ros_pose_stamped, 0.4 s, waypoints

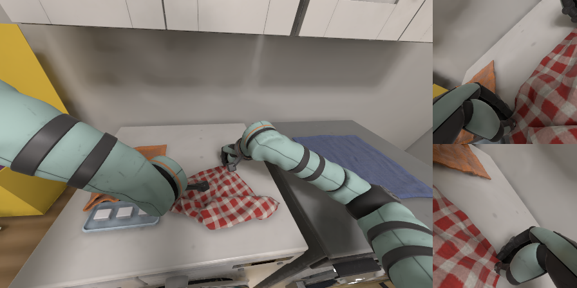R 570 -112 101, 0 1 -100, 94 34 1, 1, tips 13 36 102, 18 49 103, 4 49 103. L 484 73 101, 0 0 -100, -94 -33 0, 0, tips 13 -35 102, 17 -47 104, 3 -48 104. Base. Head -8 22. Camera 244 -13 473, 76 -13 -63, -13 -99 4
right_pose: {position: {x: 0.5705, y: -0.1120, z: 0.1010}, orientation: {x: -0.576, y: -0.817, z: -0.004, w: 0.001}}
right_gripper: {position: 0.0005}
right_thumb: {thumb_x: 0.0125, thumb_y: 0.0359, thumb_z: 0.1020}
right_index: {index_x: 0.0178, index_y: 0.0487, index_z: 0.1035}
right_middle: {middle_x: 0.0036, middle_y: 0.0494, middle_z: 0.1031}
left_pose: {position: {x: 0.4843, y: 0.0728, z: 0.1011}, orientation: {x: -0.817, y: 0.577, z: -0.001, w: 0.000}}
left_gripper: {position: 0.0000}
left_thumb: {thumb_x: 0.0130, thumb_y: -0.0350, thumb_z: 0.1020}
left_index: {index_x: 0.0170, index_y: -0.0466, index_z: 0.1036}
left_middle: {middle_x: 0.0034, middle_y: -0.0483, middle_z: 0.1036}
base: {forward: 0.0000, left: 0.0000, turn_left: 0.000}
head: {pan: -0.139, tilt: 0.385}

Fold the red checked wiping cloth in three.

right_pose: {position: {x: 0.5700, y: -0.1117, z: 0.0974}, orientation: {x: -0.576, y: -0.817, z: -0.002, w: 0.001}}
right_gripper: {position: 0.0000}
right_thumb: {thumb_x: 0.0146, thumb_y: 0.0439, thumb_z: 0.0990}
right_index: {index_x: 0.0173, index_y: 0.0416, index_z: 0.1025}
right_middle: {middle_x: 0.0036, middle_y: 0.0478, middle_z: 0.1033}
left_pose: {position: {x: 0.4842, y: 0.0735, z: 0.0978}, orientation: {x: -0.816, y: 0.577, z: 0.001, w: -0.001}}
left_thumb: {thumb_x: 0.0139, thumb_y: -0.0422, thumb_z: 0.0999}
left_index: {index_x: 0.0169, index_y: -0.0420, index_z: 0.1023}
left_middle: {middle_x: 0.0034, middle_y: -0.0451, middle_z: 0.1037}
